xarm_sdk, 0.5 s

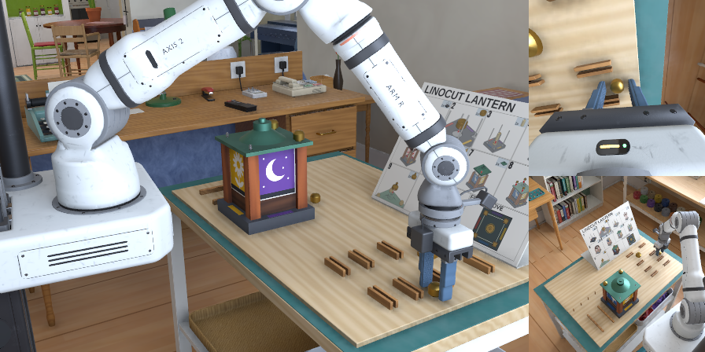R 558 -323 846, 0 0 -100, 2 -100 0, 41. Base. Camera -30 -1060 1368, 34 88 -33, 93 -37 -3
arm.set_servo_cartesian([558.1, -322.9, 845.9, -179.9, -0.2, 1.3])
arm.set_gripper_position(317)
base.move(0.0, 0.0, 0.0)

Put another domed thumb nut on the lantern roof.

arm.set_servo_cartesian([558.4, -323.0, 844.2, -179.9, -0.2, 1.3])
arm.set_gripper_position(118)
